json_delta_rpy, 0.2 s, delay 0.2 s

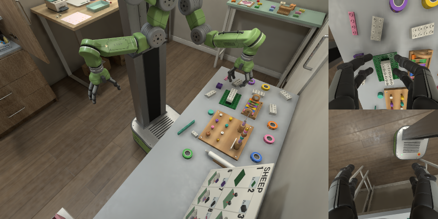R 50 -406 103, 0 0 -100, 0 100 0, 126, tips 18 -74 147, 18 74 147, -18 74 147, -18 -74 147. L 458 203 89, 0 -1 -100, 100 9 0, 48, tips 18 32 147, 18 -32 147, -18 -32 147, -18 32 147. Base. Camera 774 -641 786, -48 43 -76, 67 74 0

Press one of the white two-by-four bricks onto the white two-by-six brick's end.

{"left": {"position": {"x": -9.5, "y": 25.2, "z": -6.3}, "rotation": {"roll": 0.1, "pitch": -0.1, "yaw": -2.6}}}
